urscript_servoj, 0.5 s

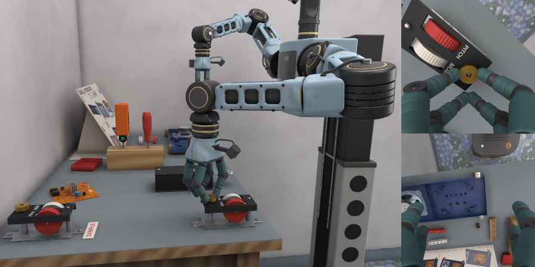R joints -12 133 23 122 -51 74 130, 381 -255 255, 0 0 -100, 0 100 0, 112, tips 19 -66 131, 19 66 131, -19 66 131, -19 -66 131. L joints 24 80 -32 115 -101 86 75, 395 378 69, 0 -1 -100, 70 71 -1, 18, tips 20 18 129, 19 -16 131, -19 -4 130, -19 5 130. Torso joints 722. Base. Camera 428 1073 353, -3 -98 -20, -100 3 1
servoj([-0.2170, 2.3192, 0.4023, 2.1302, -0.8853, 1.2832, 2.2660]) # right
rq_move(0) # right
set_thumb([0.019, -0.066, 0.131]) # right
set_index([0.019, 0.066, 0.131]) # right
set_middle([-0.019, 0.066, 0.131]) # right
set_ring([-0.019, -0.066, 0.131]) # right
servoj([0.4123, 1.4043, -0.5564, 2.0011, -1.7623, 1.5066, 1.3028]) # left
rq_move(214) # left
set_thumb([0.020, 0.018, 0.129]) # left
set_index([0.019, -0.016, 0.131]) # left
set_middle([-0.019, -0.004, 0.130]) # left
set_ring([-0.019, 0.005, 0.130]) # left
set_torso([0.722])
set_base([0.000, 0.000, 0.0000])

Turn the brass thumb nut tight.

servoj([0.4137, 1.4054, -0.5590, 2.0094, -1.7644, 1.5090, 1.2330]) # left
rq_move(248) # left
set_thumb([0.019, -0.008, 0.116]) # left
set_index([0.019, 0.024, 0.102]) # left
set_middle([-0.019, 0.033, 0.098]) # left
set_ring([-0.019, -0.031, 0.099]) # left
set_base([0.000, 0.000, 0.0001])
